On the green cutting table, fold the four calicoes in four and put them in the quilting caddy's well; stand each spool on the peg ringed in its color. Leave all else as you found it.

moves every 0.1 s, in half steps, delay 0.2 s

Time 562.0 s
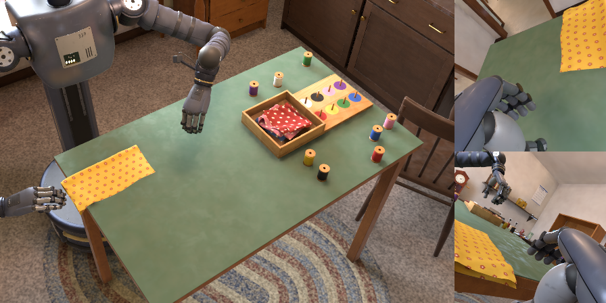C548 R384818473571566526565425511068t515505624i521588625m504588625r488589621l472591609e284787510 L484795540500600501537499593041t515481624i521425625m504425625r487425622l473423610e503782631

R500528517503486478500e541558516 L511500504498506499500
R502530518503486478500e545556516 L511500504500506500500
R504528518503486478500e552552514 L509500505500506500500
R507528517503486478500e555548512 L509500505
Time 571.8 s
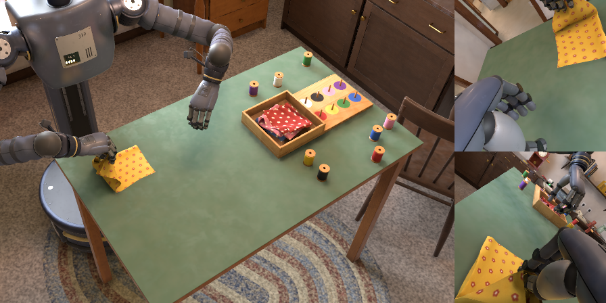C548 R420803509524596515580472553000t516540625i523550626m504548626r488547622l472549609e318793495 L489794543500600500545500590041t515481624i521425625m504425625r487425622l473423610e503781634

R532506524488500517500
R532510524487498519500
R532512524487498519500
R530514523489500520500
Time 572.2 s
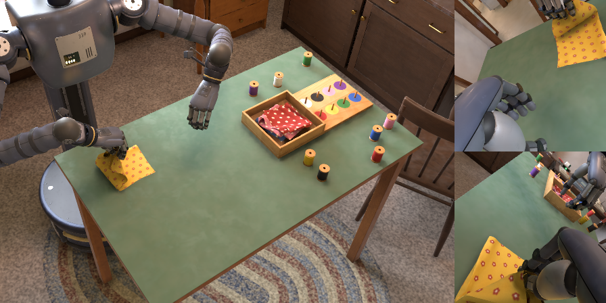C548 R426803513513599507582486555000t516540625i523550626m504548626r488547622l472549609e331790492 L489794543500600500545500590041t515481624i521425625m504425625r487425622l473423610e503781634

R528516522489500520500
R528516522488500517500
R529518520488500517500
R527520520487498519500
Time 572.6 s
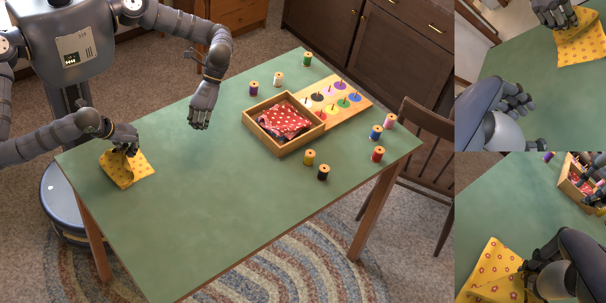C548 R433806518496600497582505556000t515540625i523550626m504548626r488547622l472549609e344787491 L489794543500600500545500590041t515481624i521425625m504425625r487425622l473423610e503781634

R525522519487498519500
R523524519487500519500
R522526516488500517500
R520526515488498517500
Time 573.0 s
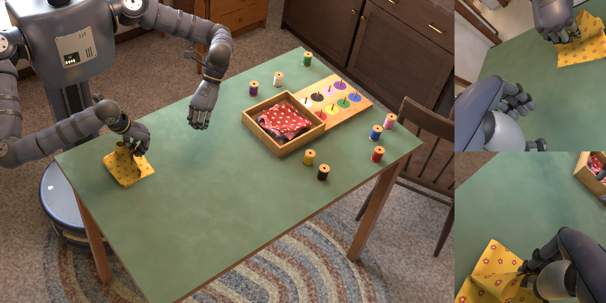C548 R438810522483598488580521556000t515540625i523550626m504548626r488547622l472549609e357784492 L489794543500600500545500590041t515481624i521425625m504425625r487425622l473423610e503781634

R516526514490498518500
R515524512491500514500
R512520508493500508500
R508516507
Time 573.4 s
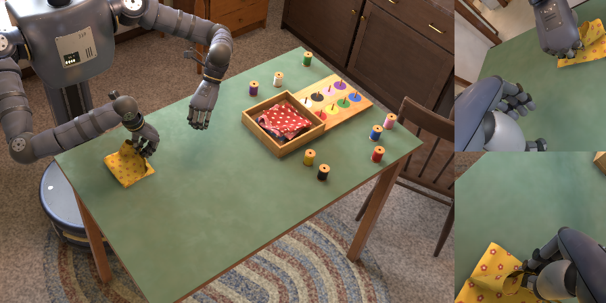C548 R441815525472594480577534554000t515540625i523550626m504548626r488547622l472549609e367783495 L489794543500600500545500590041t515481624i521425625m504425625r487425622l473423610e503781634

R505514504
R503512503
R501508503
hold
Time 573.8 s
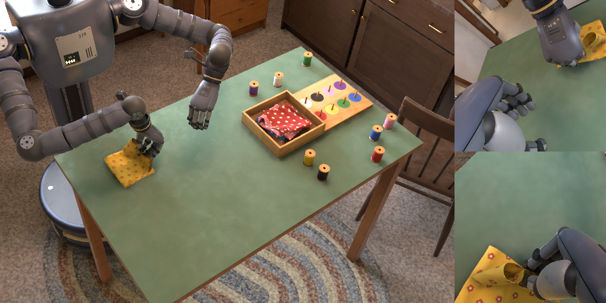C548 R444818526467591476575541553000t515540625i523550626m504548626r488547622l472549609e371783497 L489794543500600500545500590041t515481624i521425625m504425625r487425622l473423610e503781634

hold
hold
hold
hold
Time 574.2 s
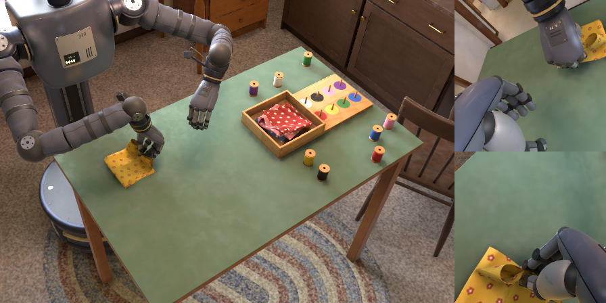C548 R444819527467591477575541553000t515540625i523550626m504548626r488547622l472549609e371783497 L489794543500600500545500590041t515481624i521425625m504425625r487425622l473423610e503781634

hold
Rt502522491i497489495m500495496r499501500l500501500
Rt501508496i498502500m500504499r499508501l499505500
Rt500493499i498511500m500514499r500515501l499515501
Rt500487500i499514500r500517500l500517500
Rt501485500i499515499m500512500
Rt500491500i500509499m500508500r500506499l501506499
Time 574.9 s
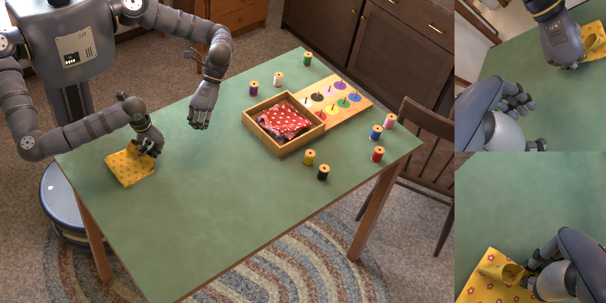C548 R444819527467591477575541553000t514540624i522552626m504551625r487552622l472552609e371783497 L489794543500600500545500590041t515481624i521425625m504425625r487425622l473423610e503781634

Rt500497500i500503500m500504500l501503500
hold
Rt500501500
hold
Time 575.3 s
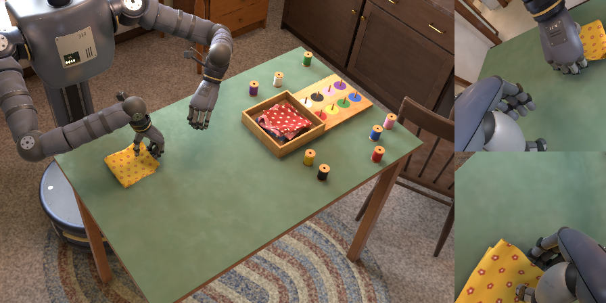C548 R444819527467591477575541553025t515527624i521567625m504566625r487566621l472568609e371783497 L489794543500600500545500590041t515481624i521425625m504425625r487425622l473423610e503781634

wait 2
R502502501503500499500
R503500503
R505496504503500497500
R508494507504500493500
R512494508505500491500
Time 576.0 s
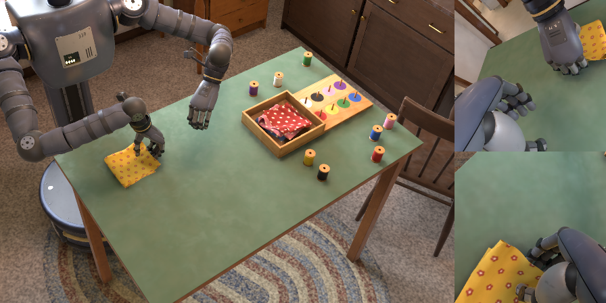C548 R444819527467592478575540553024t515527624i521566626m504566625r487567621l473569610e371783497 L489794543500600500545500590041t515481624i521425625m504425625r487425622l473423610e503781634

R514492509508500490500
R515488512508500488500
R513486511508500488500
R512482508508500488500
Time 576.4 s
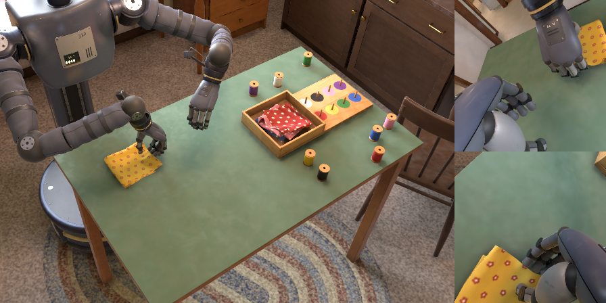C548 R447817529473594481577533555024t515527624i521566626m504566625r487567621l473569610e371784498 L489794543500600500545500590041t515481624i521425625m504425625r487425622l473423610e503781634

R510476508508500488500
R506480506507500492500
hold
R500500500
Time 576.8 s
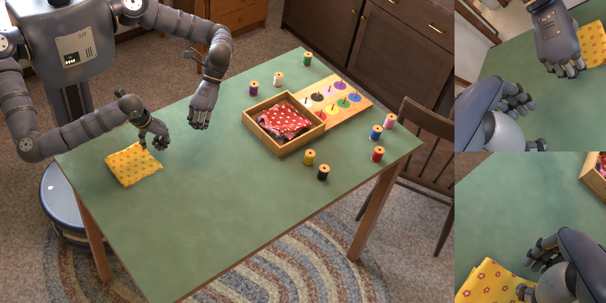C548 R450813531481597487579523557024t515527624i521566626m504566625r487567621l473569610e370785498 L489794543500600500545500590041t515481624i521425625m504425625r487425622l473423610e503781634

hold
hold
R499496497499506497500t500497500i500503499m500503500r500503500l500503500
R496490494500514494500i500503499
R491486489500518494500i500502500
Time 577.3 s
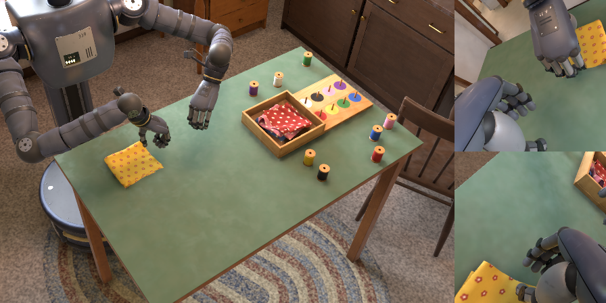C548 R450812532483598489580521557024t515527624i521566626m504566625r487567621l473569610e370785497 L489794543500600500545500590041t515481624i521425625m504425625r487425622l473423610e503781634

R489482483502516494500
R486478480502516494500
R481478476499516496500
R474476472499516496500
